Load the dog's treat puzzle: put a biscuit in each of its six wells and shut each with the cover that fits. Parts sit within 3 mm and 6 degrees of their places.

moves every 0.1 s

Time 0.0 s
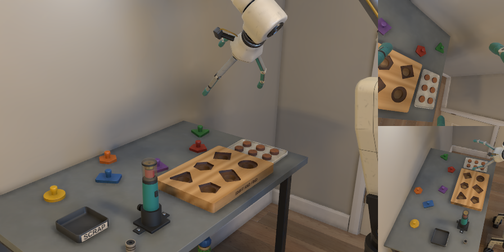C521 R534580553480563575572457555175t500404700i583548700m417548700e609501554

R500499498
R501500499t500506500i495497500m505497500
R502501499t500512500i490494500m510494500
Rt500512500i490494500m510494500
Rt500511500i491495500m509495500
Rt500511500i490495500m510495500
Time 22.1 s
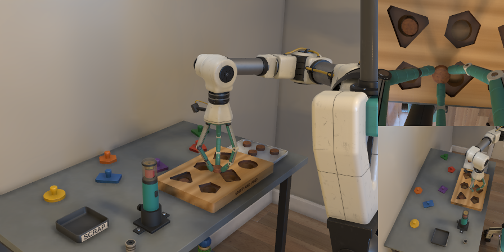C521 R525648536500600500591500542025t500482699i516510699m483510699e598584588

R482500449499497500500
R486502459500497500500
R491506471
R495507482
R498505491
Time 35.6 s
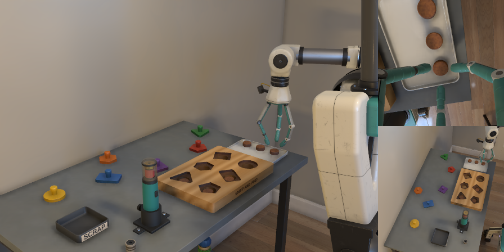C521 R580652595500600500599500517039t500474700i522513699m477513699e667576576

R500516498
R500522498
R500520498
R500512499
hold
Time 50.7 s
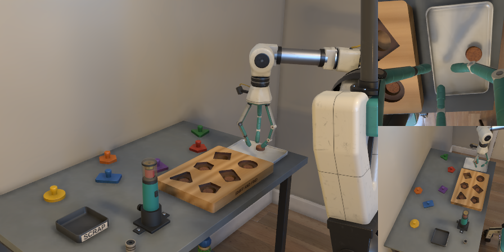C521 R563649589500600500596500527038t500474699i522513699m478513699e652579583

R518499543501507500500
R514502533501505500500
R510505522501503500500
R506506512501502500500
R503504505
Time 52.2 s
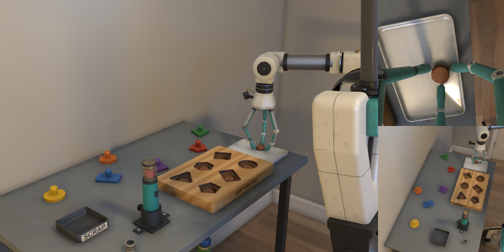C521 R569660604500600500598500520038t500474699i522513699m478513699e655580582

hold
Rt500502500i498499500m502499500
Rt500504500i496498500m504498500
Rt500504500i496498500
Rt500504500i496498500m504498500
Rt500504500i496497500m504498500
Rt500504500m504498500
Rt500501500i498499500m502499500
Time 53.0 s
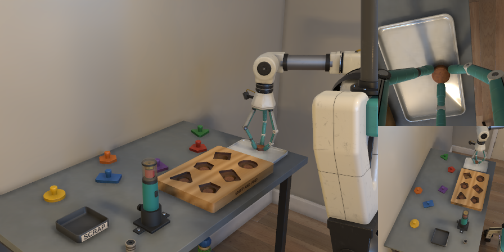C521 R569660604500600500598500520027t500480700i517510700m483510700e655580582

Rt500505498i493496497m507496497
Rt500509497i488493495m512493495
Rt500510497i486492495m513492495
R500496499t500510497
R499485498e500496500
R495473495i488493496e496492502
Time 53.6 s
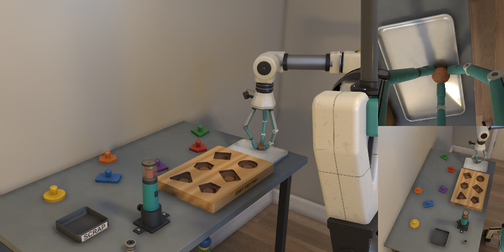C521 R569659604500600500598500520025t500481699i516510699m484509699e655580582

R481466484500501500500e486494506
R467468473500502500500
R454478463500502500500
R448487458500503500500
R446494456
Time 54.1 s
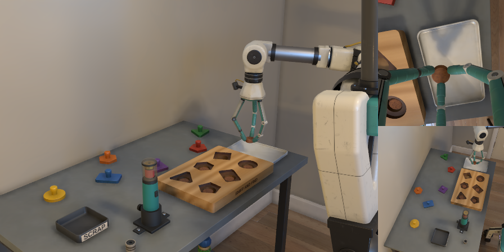C521 R555648593500600500598500517025t500481699i516510699m484509699e644579586

R446497457500503500500
R450499460
R457500465500502500500e455504506
R468504474
R479507482499501500500
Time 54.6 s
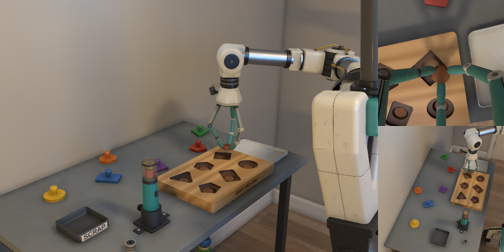C521 R535648578500600501599500514025t500481699i516510699m484509699e623582590

R490507490
hold
R499500498500500501500
hold
hold
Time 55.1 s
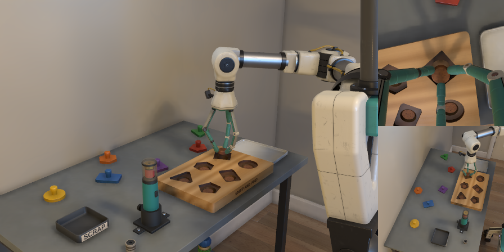C521 R533650576500600500599500514025t500481699i516510699m484509699e621583590

hold
R500503499
R500507499
R500510499
R500509499
R500507499
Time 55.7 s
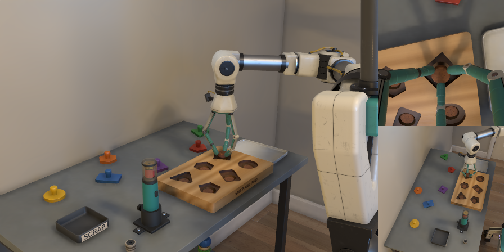C521 R532653576500600500599500514025t500481699i516510699m484509699e621584590

R500505499
hold
hold
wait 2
Rt500505499i494496498m506496498
Rt500499500i500500501m500500501
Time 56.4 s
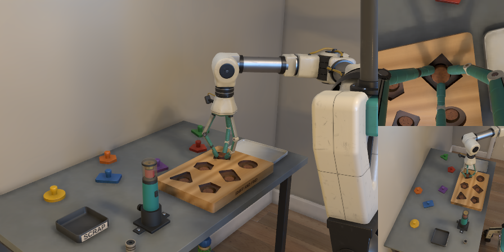C521 R532655576500600500599500514025t500481699i516510699m484510699e621584590

Ri501500500m499500500
Rt500499500i501501500m499501500
Rt500498500i502501499m498501499
Rt500497500
Rt500497500i503502500m497501500
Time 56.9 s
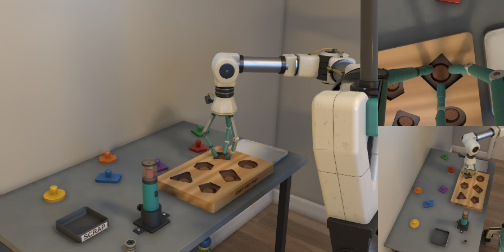C521 R532655576500600500599500514031t500478699i518511699m481511699e621584590

Rm498501500
hold
hold
R500494499i503501500
R500485499
R498477507502500501500i502501500
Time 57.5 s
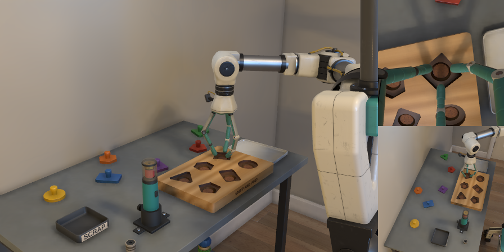C521 R532652576500600500599500514036t500476699i522513699m479512699e621584590

R495474522505501503500t500499500m499501500
R492478539508502505500
R488487553510502507500t500499500
R487494561511502508500i501500501
R485498565513502509500m499500501
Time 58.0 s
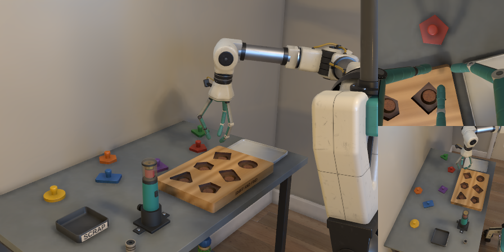C521 R527646596491599511599507512038t500475699i522513699m478513699e622581590

R485498566514502510500t500499500
R485499566515502510500e505497500
R486499565515502510500e504499500
R486499565514502509500
R487500562513502509500
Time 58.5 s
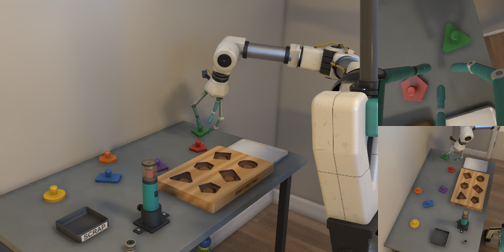C521 R520646625479593530598518511039t500474699i523513700m477513700e624580590

R488500556511501508500
R490500545509501506500
R492500533506501504500
R494501519504501503500
R497501509
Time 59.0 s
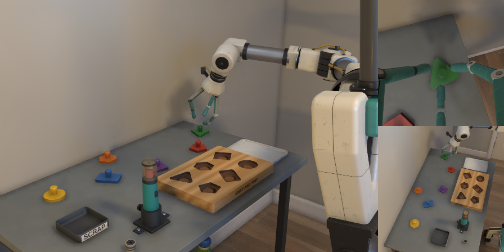C521 R516646643473588539596524512039t500474699i523513700m477513700e622582590

hold
hold
hold
R500505499t500502501i497498500m503498500
R500513501t500502500i496498499m504498499
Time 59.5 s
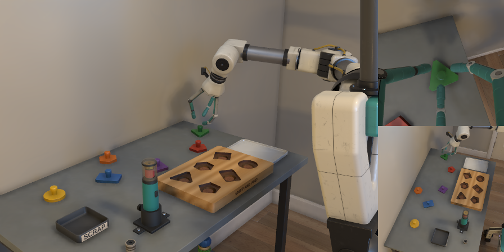C521 R516648643473587540596524512036t500475700i521512700m479512700e622582590

R500519501t500506498i491495497m510495497
R500520501t500502499i498499499m502499499
R500518500t500504499i495497499m505497499
R501515499t500499502i504502502m496502502
R500509499t500499501
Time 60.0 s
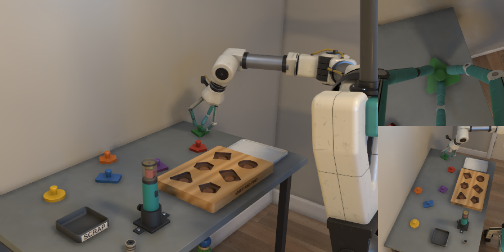C521 R516656644473588540596524512027t500479699i517510699m483510699e622585590

hold
hold
hold
Rt500502500i497499500m503498500
Rt500504500i495498500m505497500
Rt500504500i495497500m505497500
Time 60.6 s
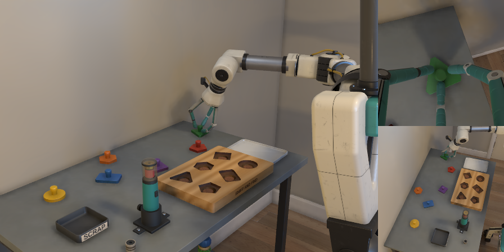C521 R516657644473588540596524512024t500481699i516509700m485509700e621586589

Rt500504500i496497500m505497500
Rt500504500i496497500m505497500
Rt500504500i495497500m505497500
Rt500501500i498499499m503498499
Rt500505498i493496497m508495496
Rt500509497i488493495m513493494
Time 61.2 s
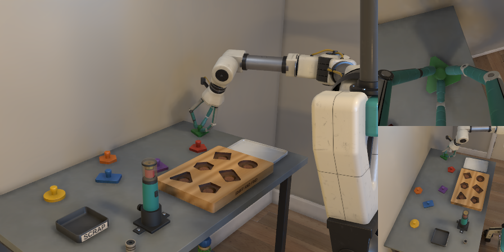C521 R516657644473588540596524512017t500483700i513507700m488507700e621586589

Rt500511496i486492494m515492494
R501496498500499500500
R500486497500498500500
R500474493500497500500
R498465480500495500500m514491494
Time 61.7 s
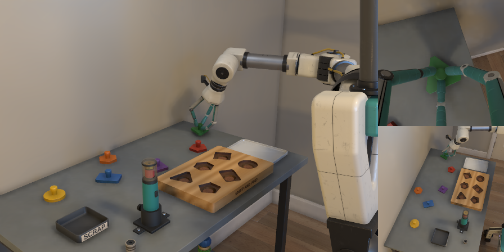C521 R516654644472588539596524514015t500485699i512507699m489507700e622585590

R495463464500493500500
R493470449500491500500
R492480440500489499500e507491500
R492489436500488499500e507496499
R492495434500488500500e505499499
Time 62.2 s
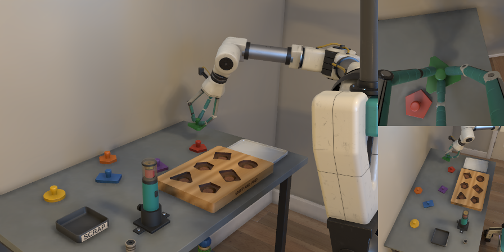C521 R513643624468587536594524526015t500485699i512507699m489507699e626581590

R492497433500487500500e503500500
R492499433499487500500
R492499434499487499500
R492498434499487500500
R492498434500486500500
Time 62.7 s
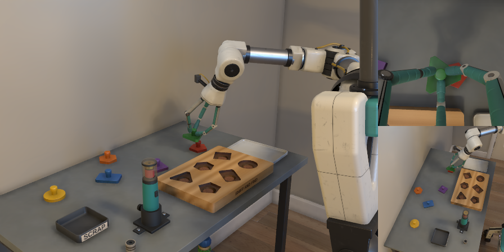C521 R509642596461587529587524543015t500485699i512507699m489507699e625581590

R492499434500486500500
R491499434499487500500
R491499434499487500500
R491499434499487500500
R492499434500487499500e474501500
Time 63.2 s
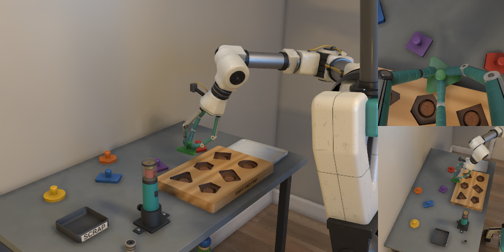C521 R505642568456587521577524559015t500485699i512507699m489507699e617583590

R492499435500488499500e471500499
R492499437500489500500e468500497
R492500443499491500500
R494503451499492500500
R496507466
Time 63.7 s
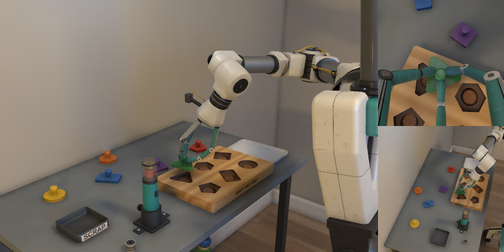C521 R501643543454588514567524570015t500485699i512507699m489507699e603583589

R498511478500496500500m513491495
R499509489
hold
hold
hold
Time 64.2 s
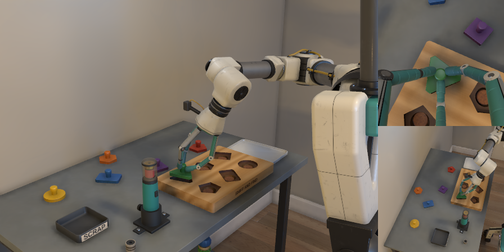C521 R501646537453588513565524572015t500485699i512507699m489506700e600585588

hold
R501500499
R501502499
R501504499
R501505499
R501505499
R501504499
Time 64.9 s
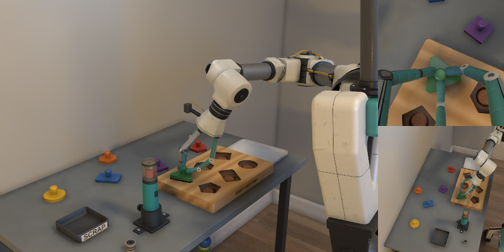C521 R501648538453588512565524572015t500485699i512507699m489506700e600586588

R500504499
R500505499
R500505499
R500505499
R500504498
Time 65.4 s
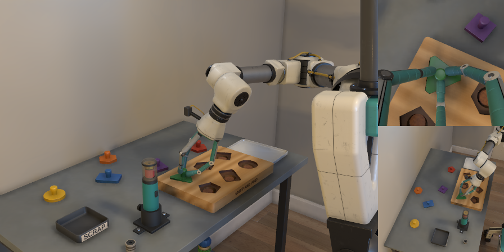C521 R501651538453588513565524572015t500485699i512507699m489506700e601587588

hold
hold
hold
R500499499
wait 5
Ri487491495m513491494
hold
Rt500507498i491494497m509494496
Rt500502499i497499499m503498499
Rt500499500i500501500m500501500
Rt500499500i501501500m499501500
Rt500498500i502501500m498501500
Rt500498500i502501500m498501500
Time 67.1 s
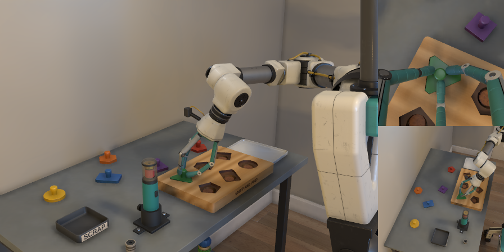C521 R501651538453588513565524572021t500482699i514508699m487507700e601587588

Rt500495500i505503500m494503500
Rt500496500m494504500
Rt500498500
hold
R501495498
R504482497m497502500
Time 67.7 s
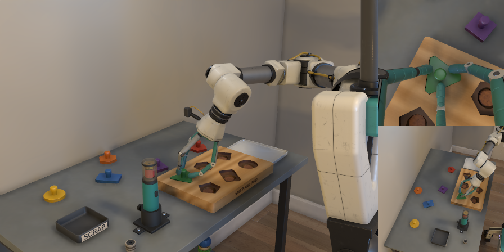C521 R501651538453588512565524572031t500478699i519511699m482511699e601587588

R503469498500499500500m498501500
R489465501500497500500m499500500
R470471505500495500500m501499500
R451482509500493499500
R439491512500491499500
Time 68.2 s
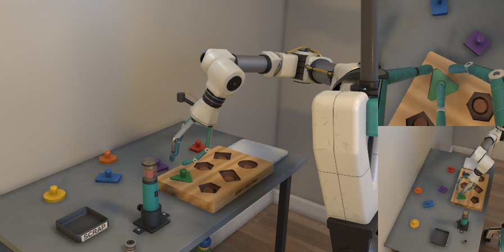C521 R494640539453588510561524575032t500478699i519511699m480511699e596583588

R435496514501490500500
R433498514500490500500
R433499514500490501500e461502486
R433499514500490500500
R434500514501490501500
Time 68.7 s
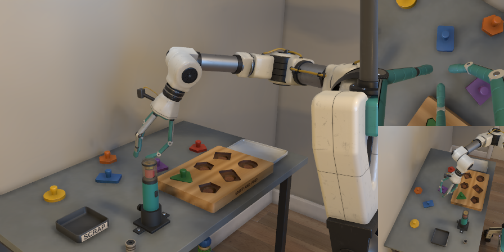C521 R466639545454589503550523583032t500478699i519511699m481511699e579583582

R436502513501490501500
R444508511501492501500
R455514509500494501500
R472518506500496501500
R485517503501497501500
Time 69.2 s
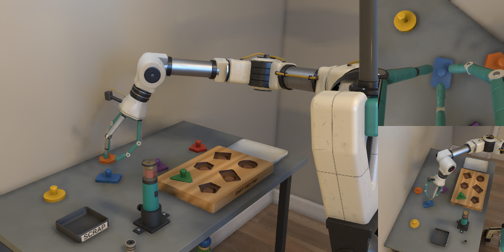C521 R444643549454589497541523588032t500478699i519511699m481511699e563586573

R495511501
hold
hold
hold
R501501498
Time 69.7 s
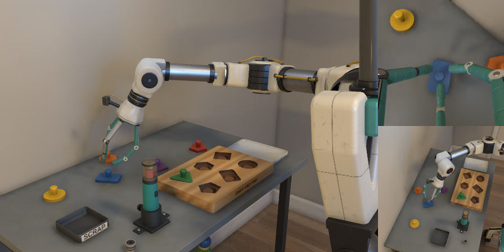C521 R442646550454589498539523589032t500478699i519511699m481511699e563588573

R501506498
R501513498
R501519498
R501521498
R501518498
